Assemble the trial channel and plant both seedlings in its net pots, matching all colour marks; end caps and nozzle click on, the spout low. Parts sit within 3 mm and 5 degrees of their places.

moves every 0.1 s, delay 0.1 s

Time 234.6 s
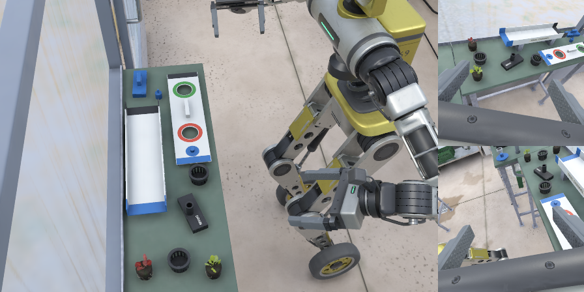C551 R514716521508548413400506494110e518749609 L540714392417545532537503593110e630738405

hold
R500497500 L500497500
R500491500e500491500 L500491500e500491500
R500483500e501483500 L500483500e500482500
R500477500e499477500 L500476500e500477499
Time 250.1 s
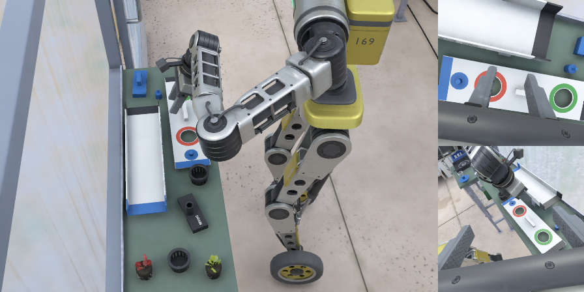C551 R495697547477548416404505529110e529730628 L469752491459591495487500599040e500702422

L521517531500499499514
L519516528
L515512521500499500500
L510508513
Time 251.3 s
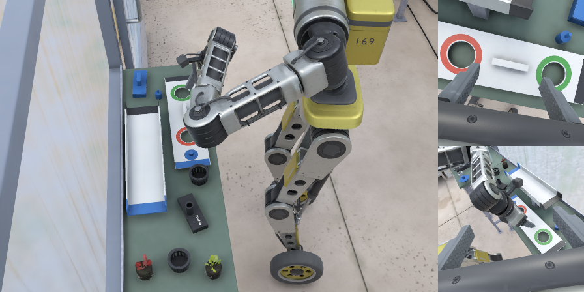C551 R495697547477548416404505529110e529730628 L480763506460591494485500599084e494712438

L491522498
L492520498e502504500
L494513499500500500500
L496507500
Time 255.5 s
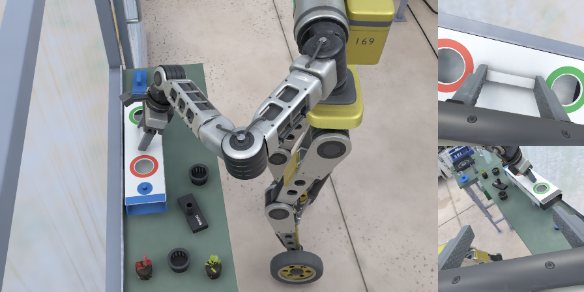C551 R495697547477548416404506529110e529730628 L450755464460591494488501599064e513699408

L500509500500500500516
L500505501
hold
hold
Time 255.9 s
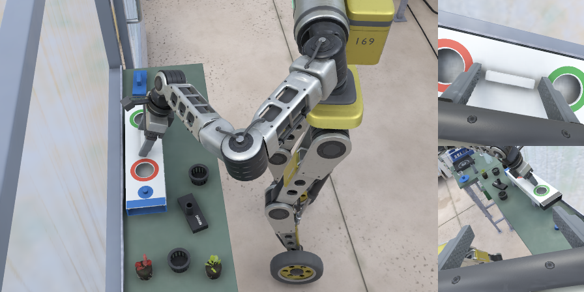C551 R495697547477548416404505529110e529730628 L450758464460591495488501599080e513700408

L501499499
L504493500
L507486500
L514482499500498499500
L522483495501496498490
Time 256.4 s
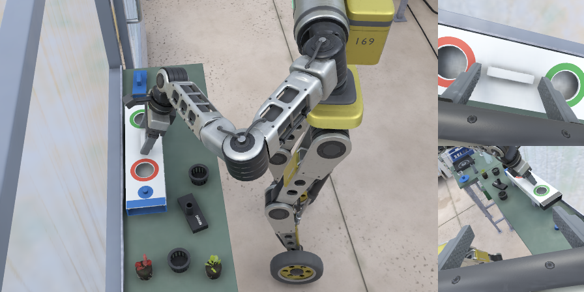C551 R495697547477548416404506529110e529730628 L452755464460591494488501599080e514699407

L534492489501493496500
L545501484501490495500
L551508481502488494500e531494482
L551512480502487494500e534494482
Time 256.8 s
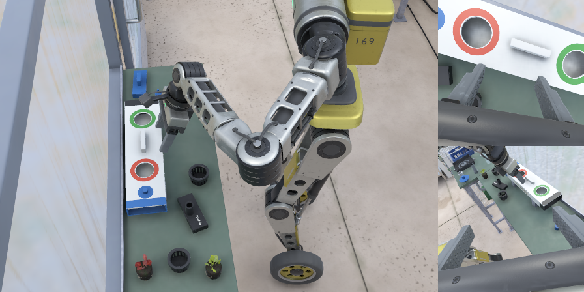C551 R495697547477548415404506529110e529730628 L466751459465593492478500597070e522697402

L545512482502489494500e532496486
L537511485501491495500e527495489
L525507490501493496500
L514504494501496498500
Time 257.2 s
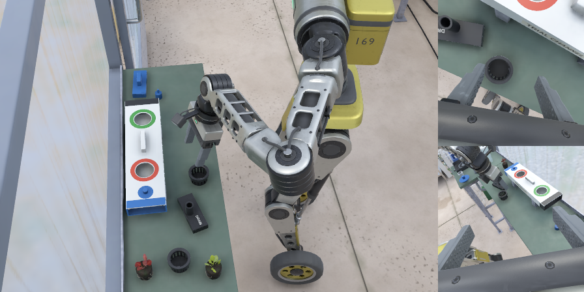C551 R495697547477548415404506529110e529730628 L486756451474596489461500592070e536695395

L507502497
L502501499
hold
hold
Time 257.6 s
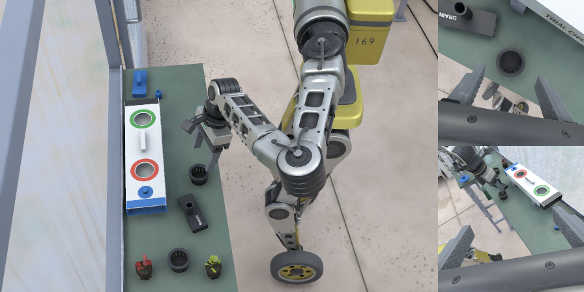C551 R495697547477548416404505529110e529730628 L490757450476596489458500591070e539694394

L499504499
L497510498
L495518498500499499500
L494524497
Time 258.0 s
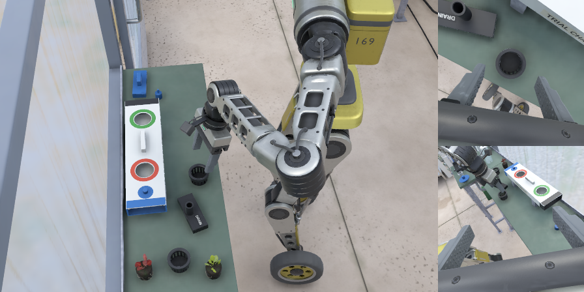C551 R495697547477548416404505529110e529730628 L489759449476597489458500591070e539694394

L494524497
L495520498
L496514499
L498509499
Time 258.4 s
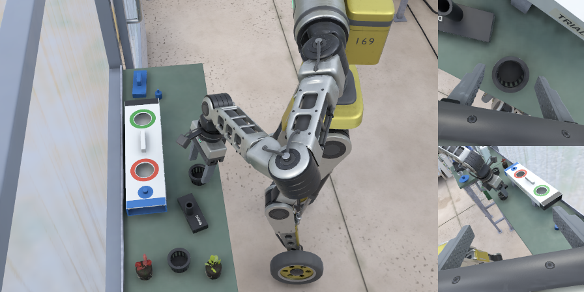C551 R495697547477548416404505529110e529730628 L487769448477597489457500590070e536697395

hold
hold
L500500500500500500479
hold
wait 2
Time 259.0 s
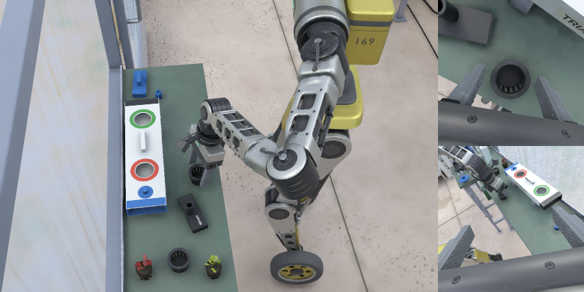C551 R495697547477548416404505529110e529730628 L486772448477597489457500590070e536698396

hold
hold
hold
hold
L498494501
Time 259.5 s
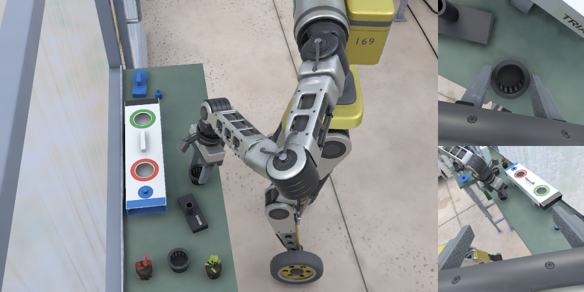C551 R495697547477548416404505529110e529730628 L486772448477597489457500590052e536698396

L496487503
L489479510500502500500
L482473518500503500500
L478470525500503500500
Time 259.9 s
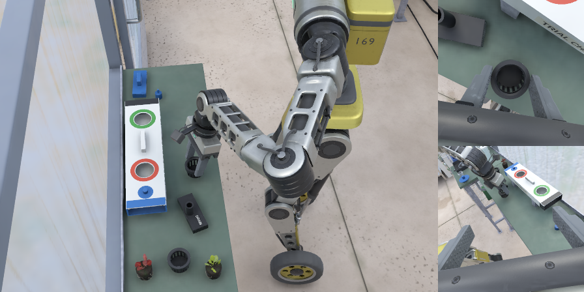C551 R495697547477548416404505529110e529730628 L483765451477597489459500591052e534698396

L477469531500503500500
L476471534500504500500e461495521
L474474534500504500500e461494525
L470481532500504500500
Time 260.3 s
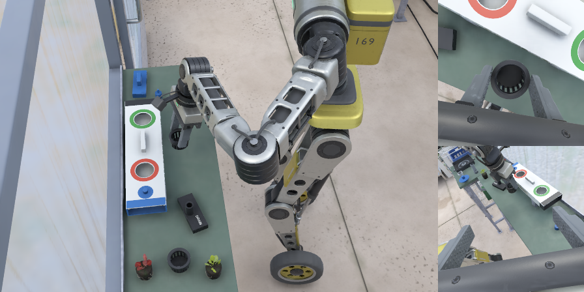C551 R495697547477548416404505529110e529730628 L472752465476597491464500593052e518697404

L465488532500504501500
L462493530500504501500
L462497528500504500500
L467502523500503500500
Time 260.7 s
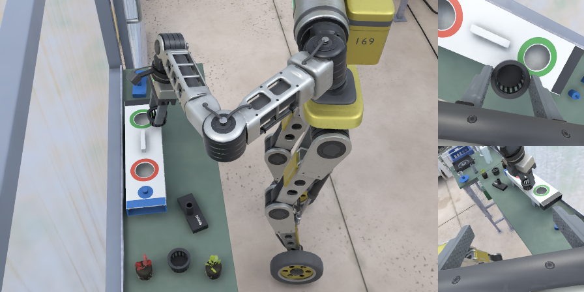C551 R495697547477548416404505529110e529730628 L457746479476597492470500595052e503696417

L474506516500502501500
L484509508
L493509503500501501500
L499506501
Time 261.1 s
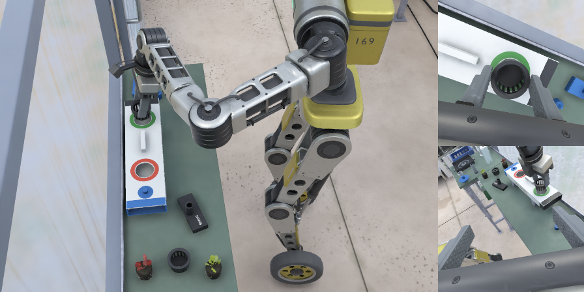C551 R495697547477548416404505529110e529730628 L447749485475597492472501596052e496698426

hold
hold
hold
L500502499501500500500
